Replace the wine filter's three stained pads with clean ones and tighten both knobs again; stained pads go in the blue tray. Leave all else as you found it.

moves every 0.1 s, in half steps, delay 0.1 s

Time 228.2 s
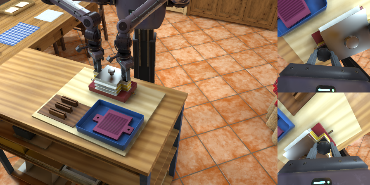C541 R439727560500600500468500595042e385634601 L480727539500600500468500595042e540615564

R509500505500608500500e499510496 L503500500500608500500e493502501
R511500504500608500500e502506496 L503500500500608500500e493504498
R510500502500606500500e505492496 L503500500500606500500e493506498
R510500502500594500500e505492496 L503500500500594500500e493504501
R504500505500584500500e498502501 L503500500500582500500e493504501
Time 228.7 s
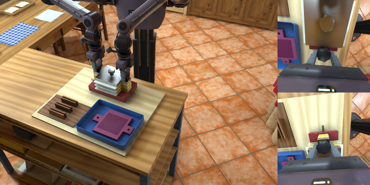C541 R440727560499600500560500580043e385634601 L480727539500600500561500580043e540615565

R502500506500580500500 L501500502500578500500e493502501
R502500509500578500500 L501500504500578500500
R503500510502576499500 L501498507500576500500
R503500510502574499500 L502498506500572500500
R505498509500548500500 L503498503500546500500
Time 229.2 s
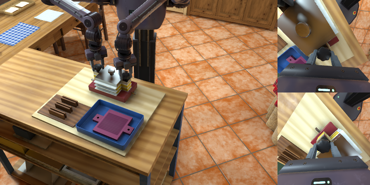C541 R440727559500600500597500524043e384636601 L480727539500600500597500524043e538612567

hold
R507498505
hold
R503498503500500500500
hold
hold
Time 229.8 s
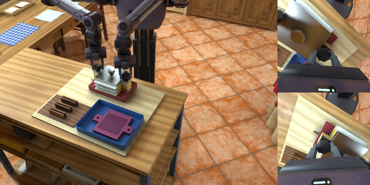C541 R440727560500600500599501513042e384636601 L480727539500600500599500512042e537612567

hold
R503498503500500500516 L504498502498506501516
hold
L504498502500504500500
hold
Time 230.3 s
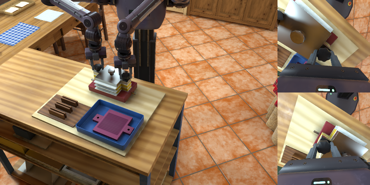C541 R440727560499600500599501513052e384636601 L480727539500600500599500511056e537612568

hold
hold
hold
R504490502500502500500 L501492502
R505480503500506500500e504486499 L503480503
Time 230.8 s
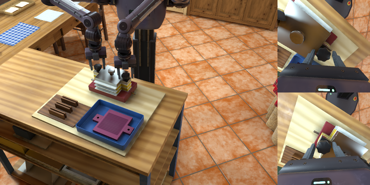C541 R440727560500600500599500512058e384636602 L480727539500600500600500510058e537612568

R504462505e508464507 L503460503
R501442504e510448515 L504442499
R494428502e506452523 L508428494
R484422500e504452530 L511422488
R473422498e504450537 L515422477
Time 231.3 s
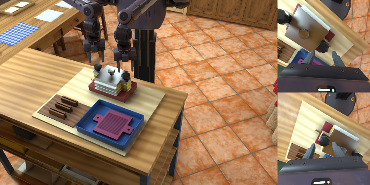C541 R438711560500600499599500510058e385624608 L481711537500600500600500510058e541603573

R468424498e503458539 L519424469
R472442497e505468529 L517442473
R480462498e508472519 L513462484
R490480500e508482507 L509482492
hold
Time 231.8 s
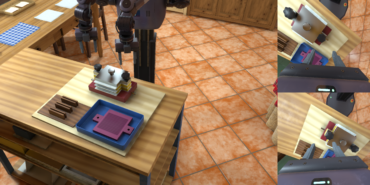C541 R431697559500600500599500510058e386616616 L484697531500600500600500510058e544598577

hold
hold
L503498503
hold
L503498503
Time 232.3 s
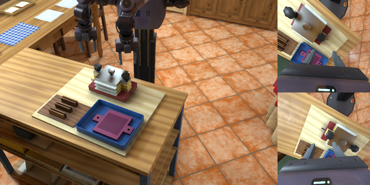C541 R431697559500600500599500510058e386616616 L484697531500600500600500510058e544598577

R504498502 L503498503
hold
hold
hold
hold
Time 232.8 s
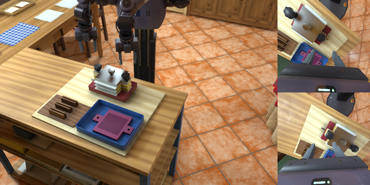C541 R431697559500600500599500510058e386616616 L484697531500600500600500510058e544598577

done
